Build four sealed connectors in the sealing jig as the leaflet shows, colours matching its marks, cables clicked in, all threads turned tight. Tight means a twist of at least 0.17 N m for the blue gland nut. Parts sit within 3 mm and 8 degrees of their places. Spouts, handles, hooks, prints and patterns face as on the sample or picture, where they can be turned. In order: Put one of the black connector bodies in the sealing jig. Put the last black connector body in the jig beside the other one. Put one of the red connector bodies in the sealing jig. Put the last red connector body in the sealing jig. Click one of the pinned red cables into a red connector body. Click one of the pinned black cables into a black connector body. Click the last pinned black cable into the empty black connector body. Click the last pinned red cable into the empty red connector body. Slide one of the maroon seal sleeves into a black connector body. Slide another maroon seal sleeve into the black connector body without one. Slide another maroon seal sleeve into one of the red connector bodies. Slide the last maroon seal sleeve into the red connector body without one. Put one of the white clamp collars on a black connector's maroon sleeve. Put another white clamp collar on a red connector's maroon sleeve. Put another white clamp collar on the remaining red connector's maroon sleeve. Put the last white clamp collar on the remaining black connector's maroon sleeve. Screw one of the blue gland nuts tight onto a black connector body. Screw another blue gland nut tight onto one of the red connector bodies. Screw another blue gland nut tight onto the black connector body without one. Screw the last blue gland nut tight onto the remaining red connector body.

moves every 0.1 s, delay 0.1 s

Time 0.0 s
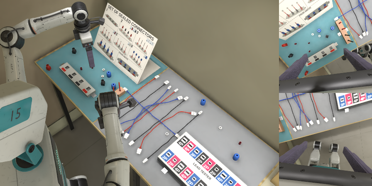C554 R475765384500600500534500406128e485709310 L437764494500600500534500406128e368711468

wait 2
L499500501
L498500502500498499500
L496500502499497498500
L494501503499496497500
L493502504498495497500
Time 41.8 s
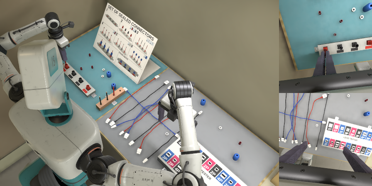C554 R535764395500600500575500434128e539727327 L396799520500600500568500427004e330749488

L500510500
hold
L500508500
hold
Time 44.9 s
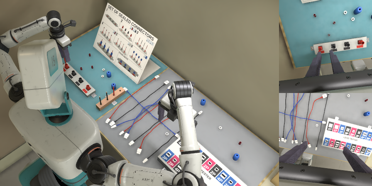C554 R535764395500600500575500434128e539727327 L404791511500600501568500427029e335746491

L534498460
L534499460e526490513
L534500459e531489513
L534500459e534487512
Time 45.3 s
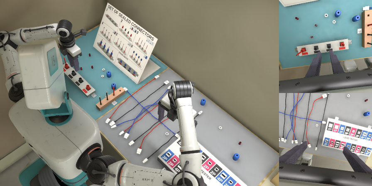C554 R535764395500600500575500434128e539727327 L419790493500600501568501427029e347742497

L534501460
L533501460
L534502460
L534502460
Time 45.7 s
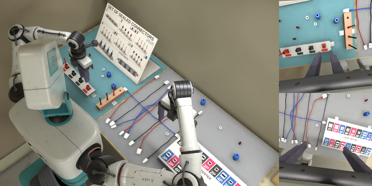C554 R535764395500600500575500434128e539728327 L434791476500600501568501427029e365737502

L534502460
L531502463e545490498
L525502470e536489495
L518501479499500499500
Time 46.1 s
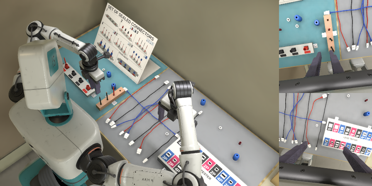C554 R535764395500600500575500434128e539727327 L447792460499600501568501427029e386732502

L509500490
hold
hold
hold
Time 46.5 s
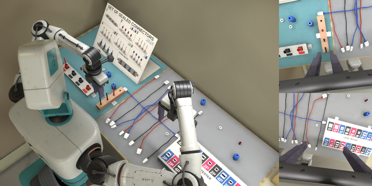C554 R535764395500600500575500434128e539728327 L450792458500600500568500427029e389731501

L500511499502500501500
L500522497504500502500
L500526498
L500523499501500500500
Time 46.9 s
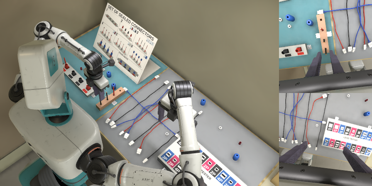C554 R535764395500600500575500434128e539728327 L450799457498600504568504427029e392734501

L499514500
L500504500
hold
hold
L500500500500500500471
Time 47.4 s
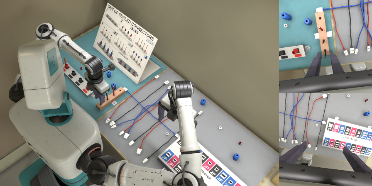C554 R535764395500600500575500434128e539728327 L450803457498600504568504427029e392736502

hold
hold
hold
hold
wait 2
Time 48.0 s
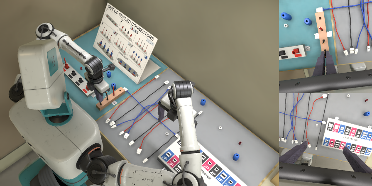C554 R535764395500600500575500434128e539728327 L450803457498600504568504427004e392736502

hold
L500498500
L499487501
L497477504
L487478516
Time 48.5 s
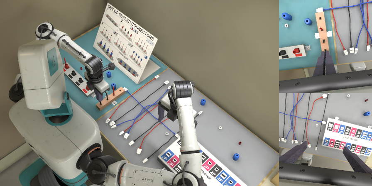C554 R535764395500600500575500434128e539728327 L449797458499600504568504427004e391733501

L476484530499500500500
L469488538
L466491541
L465494542500500500500e447508496
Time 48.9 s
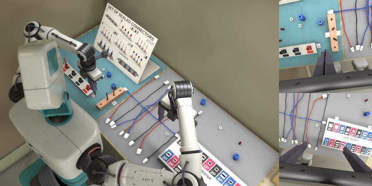C554 R535764395500600500575500434128e539728327 L438792471499600502568502427004e369736503

L465495543e449510493
L465496543500500500500e454511490
L466497543499500501500e459512489
L465498543e464509487
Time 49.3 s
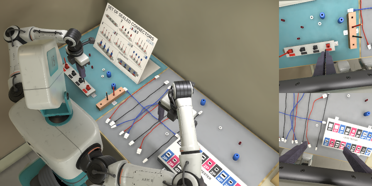C554 R535764395499600500575500434128e539728327 L423790489500600501568501427004e348741498

L466499542e469508487
L472501535e477510490
L479503527500499500500e484507492
L489503515
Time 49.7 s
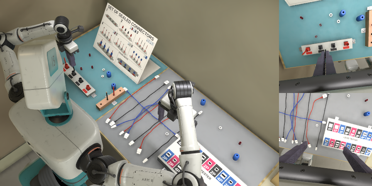C554 R535764395500600500575500434128e539728327 L409790505500600500568500427004e337745493

hold
hold
hold
L500500500
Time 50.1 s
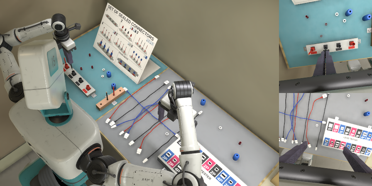C554 R535764395500600500575500434128e539728327 L407790507500600500568500427004e337745492

hold
L500504500
L501512500
L501516500
L500513500
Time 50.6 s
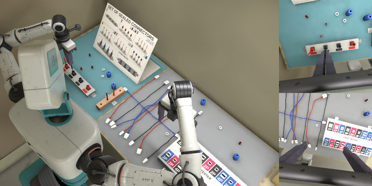C554 R535764395500600500575500434128e539728327 L407795508500600500569500427004e336746492

L500510500
L500509500
L500509500
L500511500
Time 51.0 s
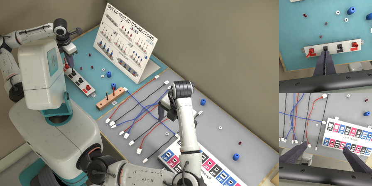C554 R535764395500600500575500434128e539728327 L407798508500600500569500427004e335747492

L500512500
L500514500
L499514500
L499510500
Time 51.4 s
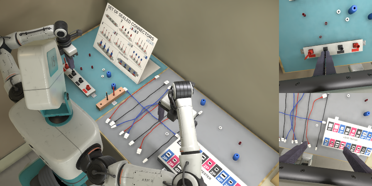C554 R535764395500600500575500434128e539728327 L407801508500600500569500427004e335747492

L499508500
L499504500
L499502500
hold
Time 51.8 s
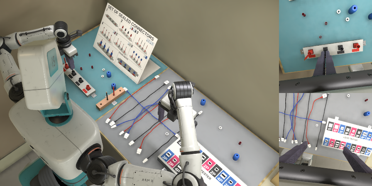C554 R535764395500600500575500434128e539728327 L407801508500600500568500427004e335748492

hold
L500500500500500500500
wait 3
L500500500500500500526
hold
hold
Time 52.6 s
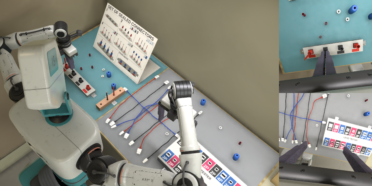C554 R535764395500600500575500434128e539728327 L407801508500600500569500427007e335748492

hold
hold
hold
L500496500
L500484500
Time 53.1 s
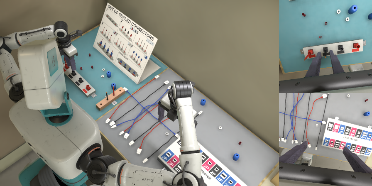C554 R535764395500600500575500434128e539728327 L407801508500600500569500427030e335747492

L503476497
L509479491
L518485484
L528491475
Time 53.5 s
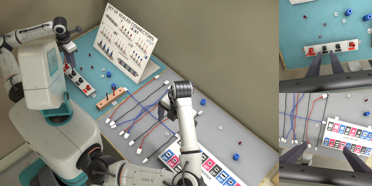C554 R535764395500600500575500434128e539728327 L410792505500600500569500427030e340745494

L535495469
L537499467e536488513
L537500467e538487511
L537500467e541488509
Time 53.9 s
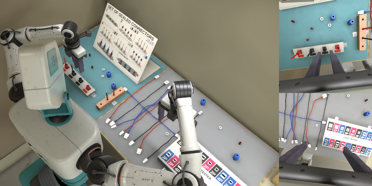C554 R535764395500600500575500434128e539728327 L425790492500600501569501427030e355740500

L538501467
L537502467
L537502467
L537502467
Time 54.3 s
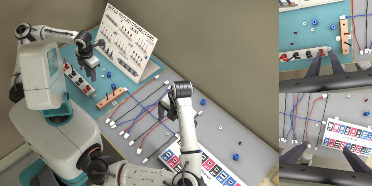C554 R535764395500600500575500434128e539728327 L442791478499600501569501427030e375736503

L534502470
L528502476e533493495
L519502483
L509501492
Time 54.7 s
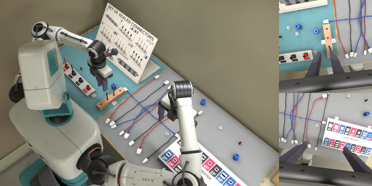C554 R535764395500600500575500434128e539727327 L456792465500600501569501427030e391733501

hold
hold
hold
L500511500502501501500
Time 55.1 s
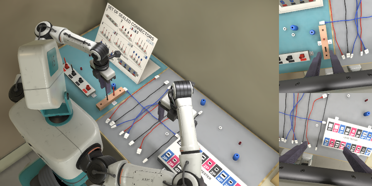C554 R535764395500600500575500434128e539728327 L457792465500600500569500427030e392733501

L500522499504501502500
L501525499
L500522500
L500513500
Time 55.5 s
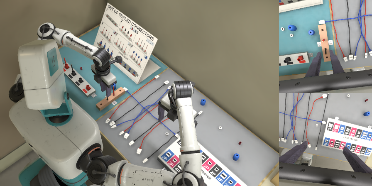C554 R535764395500600500575500434128e539728327 L457800464498600504568504427030e395737501

L500505500
hold
hold
L500499500500500500470
hold
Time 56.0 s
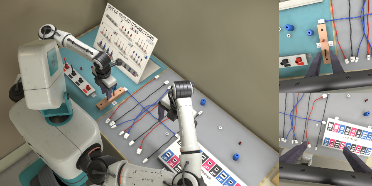C554 R535764395500600500575500434128e539728327 L457803464498600504568504427030e395737501

L500500500
hold
hold
hold
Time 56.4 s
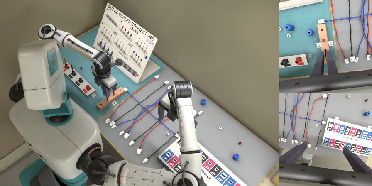C554 R535764395500600500575500434128e539728327 L457803464498600504568504427004e395737501

L500498500
L499487501
L497477502
L487477511499500500500
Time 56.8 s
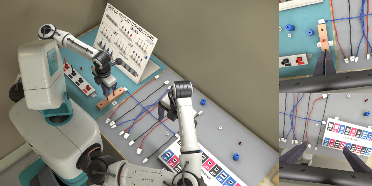C554 R535764395500600500575500434128e539728327 L457799465498600504568504427004e394735501

L475483521
L466489528499500500500e455500505
L462492531499500500500e448503503
L460495533e447507500
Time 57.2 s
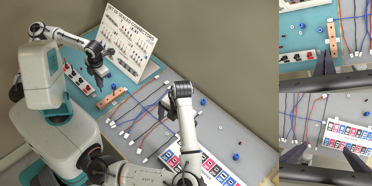C554 R535764395499600500575500434128e539728327 L445792474499600502568502427004e374735503

L460497533499500500500
L460497533
L461498532
L468499527
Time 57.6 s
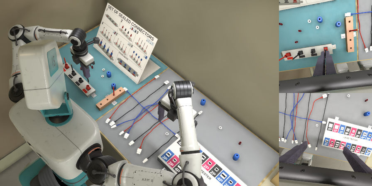C554 R535764395499600500575500434128e539728327 L427790488500600500568500427004e353741499

L476500520500499501500
L487500511
L496500504500500500500
hold
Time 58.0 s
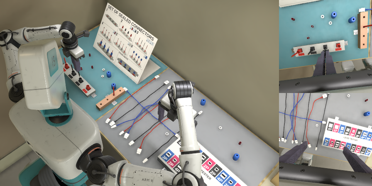C554 R535764395500600500575500434128e539728327 L418790495500600500568500427004e346743497

hold
hold
hold
L501508500
L501516500
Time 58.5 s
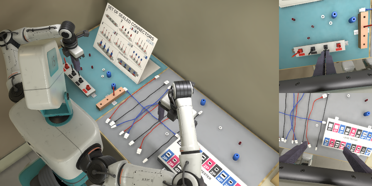C554 R535764395500600500575500434128e539728327 L419792495500600500568500427004e346743497

L500516500
L500512499
L500509499
L500509500
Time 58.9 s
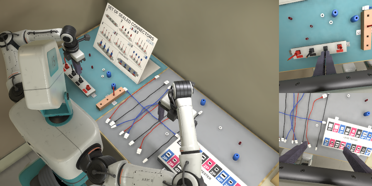C554 R535764395500600500575500434128e539728327 L419797495500600500568500427004e345745497

L500510500
L500511500
L500512500
L500514500
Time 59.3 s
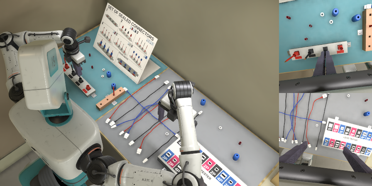C554 R535764395500600500575500434128e539728327 L419801495500600501568500427004e345746497

L500511500
hold
L500506501
L500503500e498496499
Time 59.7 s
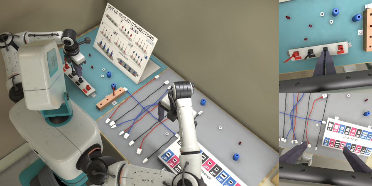C554 R535764395500600500575500434128e539728327 L419801495500600500568500427004e345746497

L500502500e498496499
hold
hold
hold
L500500500
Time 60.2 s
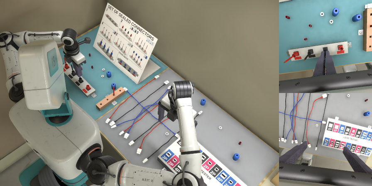C554 R535764395500600500575500434128e539728327 L419801495500600500568500427004e344745497

hold
hold
hold
L500500500500500500525
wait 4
